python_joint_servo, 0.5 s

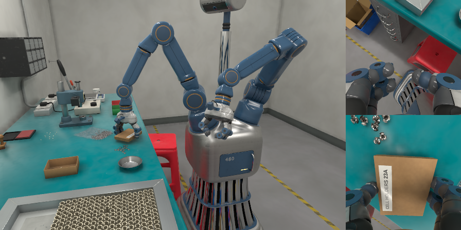R joints 110 1 12 130 5 29 28, -11 -507 32, 0 0 -100, -65 -76 0, 80, tips 0 -51 116, 15 51 117, -16 51 117. L joints -21 43 41 112 113 -41 -39, 348 -213 139, 29 -37 -88, -79 -62 0, 25, tips 0 25 108, 15 -23 109, -16 -23 109. Torso joints 19. Camera 1087 -560 486, -92 24 -32, 25 97 -1
right.servo_j([1.913, 0.018, 0.205, 2.265, 0.095, 0.512, 0.496])
right.gripper.move(0.080)
right.move_thumb(0.000, -0.051, 0.116)
right.move_index(0.015, 0.051, 0.117)
right.move_middle(-0.016, 0.051, 0.117)
left.servo_j([-0.364, 0.742, 0.715, 1.947, 1.968, -0.717, -0.673])
left.gripper.move(0.025)
left.move_thumb(0.000, 0.025, 0.108)
left.move_index(0.015, -0.023, 0.109)
left.move_middle(-0.016, -0.023, 0.109)
torso.move(0.019)

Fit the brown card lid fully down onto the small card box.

right.servo_j([1.858, -0.024, 0.257, 2.088, 0.029, 0.726, 0.785])
right.gripper.move(0.065)
right.move_thumb(0.000, -0.043, 0.116)
right.move_index(0.015, 0.044, 0.117)
right.move_middle(-0.016, 0.043, 0.117)
left.servo_j([-0.366, 0.744, 0.715, 1.945, 1.968, -0.718, -0.673])
left.move_index(0.015, -0.024, 0.109)
left.move_middle(-0.016, -0.022, 0.109)
